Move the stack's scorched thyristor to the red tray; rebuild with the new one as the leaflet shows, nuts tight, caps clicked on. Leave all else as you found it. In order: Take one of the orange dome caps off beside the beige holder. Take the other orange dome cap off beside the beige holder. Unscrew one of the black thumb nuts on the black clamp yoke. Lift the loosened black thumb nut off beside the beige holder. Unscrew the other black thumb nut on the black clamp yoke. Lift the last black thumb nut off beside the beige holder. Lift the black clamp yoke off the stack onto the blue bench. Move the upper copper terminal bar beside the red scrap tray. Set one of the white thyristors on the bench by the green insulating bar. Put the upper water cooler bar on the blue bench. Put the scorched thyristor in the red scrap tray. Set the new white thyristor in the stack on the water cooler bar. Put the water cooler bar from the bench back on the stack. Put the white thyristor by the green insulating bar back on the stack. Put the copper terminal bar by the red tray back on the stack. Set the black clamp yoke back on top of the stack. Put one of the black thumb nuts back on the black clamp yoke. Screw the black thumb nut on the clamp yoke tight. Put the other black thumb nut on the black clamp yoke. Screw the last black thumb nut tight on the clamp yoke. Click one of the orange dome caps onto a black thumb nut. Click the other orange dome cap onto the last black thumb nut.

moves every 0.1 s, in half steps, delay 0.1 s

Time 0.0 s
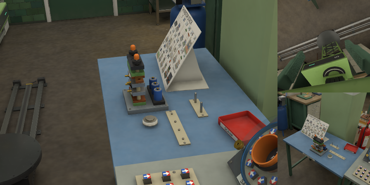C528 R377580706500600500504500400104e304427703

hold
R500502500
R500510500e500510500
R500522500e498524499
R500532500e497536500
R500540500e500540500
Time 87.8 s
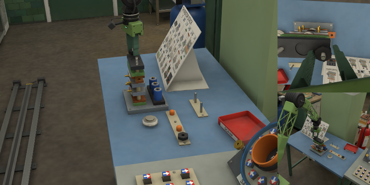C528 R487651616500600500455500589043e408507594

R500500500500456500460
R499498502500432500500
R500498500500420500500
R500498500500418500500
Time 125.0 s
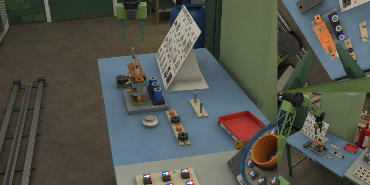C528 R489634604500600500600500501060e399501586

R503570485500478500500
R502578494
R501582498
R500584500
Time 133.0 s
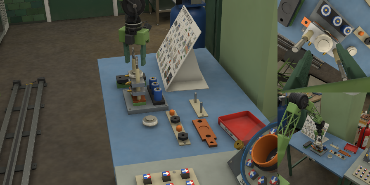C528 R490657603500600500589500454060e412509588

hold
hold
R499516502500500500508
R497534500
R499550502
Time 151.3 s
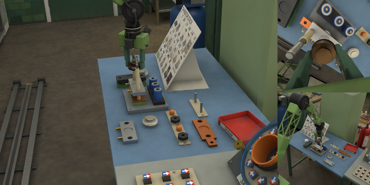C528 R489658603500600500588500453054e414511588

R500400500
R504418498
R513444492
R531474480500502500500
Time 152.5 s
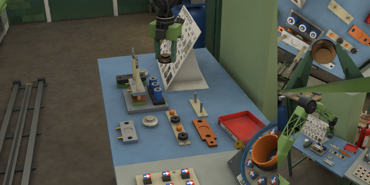C528 R521647582500600501585501447054e424517577

R585542445498506499500
R585544445501506498500
R582544446501506498500
R582546446498506499500
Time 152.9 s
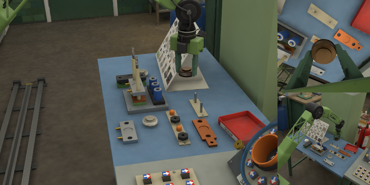C528 R539657571500600501582501443054e439531570

R581544447498506499500
R582546446
R582548446501506498500
R583550448500506497500
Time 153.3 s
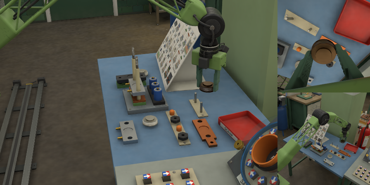C528 R557667559499600500580501440054e453548564

R581550447498506499500
R579552450498506499500
R576556451500506500500
R562550458501504498500
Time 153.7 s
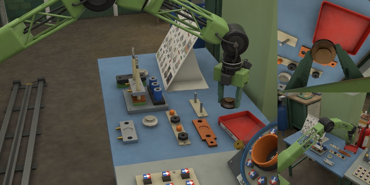C528 R577680546499600500577501436054e470575555

R544542472500504497500
R524524487
R510510497
R501500498
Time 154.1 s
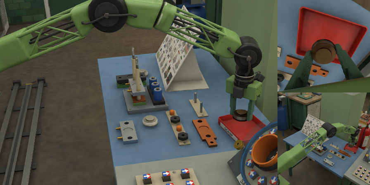C528 R583686542500600500576500434054e474585553

hold
hold
R499516502
R499534502
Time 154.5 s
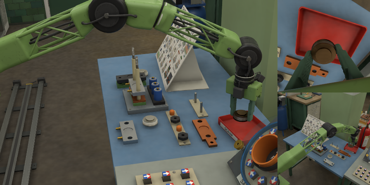C528 R583687542500600500576500434054e474586553

R500546500
R498542499
R500532500
R499524502
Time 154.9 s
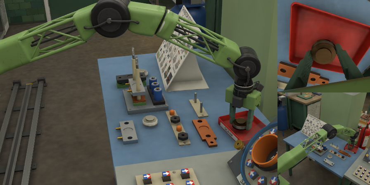C528 R583696542500600500576500434054e476589553

R499512502
hold
hold
R500502500502500501513
hold
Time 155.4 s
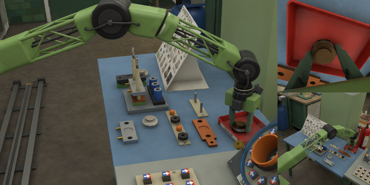C528 R583698542500600500576500434054e476591553

hold
hold
R501488498
R500468500
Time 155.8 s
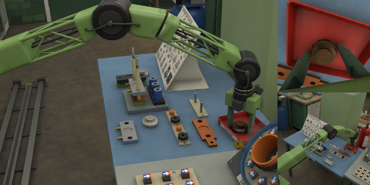C528 R583698542500600501576501434068e476591553

R497448500500498500500
R493440500
R475444504500494500500
R446456511499488502500
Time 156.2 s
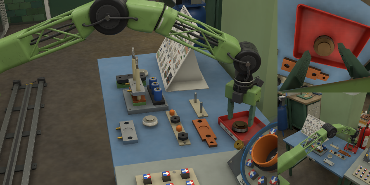C528 R582687542500600501576500435068e473582553

R421468518500484500500
R406478522500482500500
R398482523500482500500
R397486525499482502500
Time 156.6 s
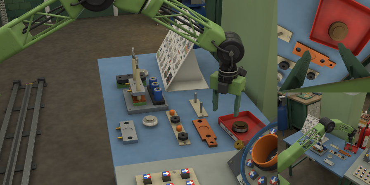C528 R567682545500600500583500444068e464565555

R396490522499482502500
R396492522500482503500
R395496524502480501500
R395498524500480500500
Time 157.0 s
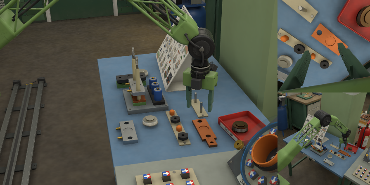C528 R544679550500600500590500456068e452546558

R396500522499482502500
R396502522500482503500
R399508522500482503500
R402510521500482503500
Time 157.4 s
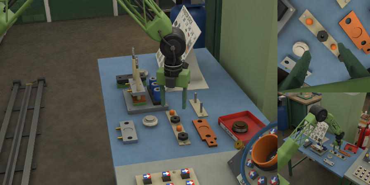C528 R521680555500600500595500469068e441533561

R420516520502484501500
R444520514500488500500
R468520507
hold
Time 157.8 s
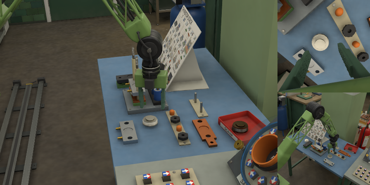C528 R504683559500600500598500480068e435527563

hold
R500500500
hold
R500510500500498500500
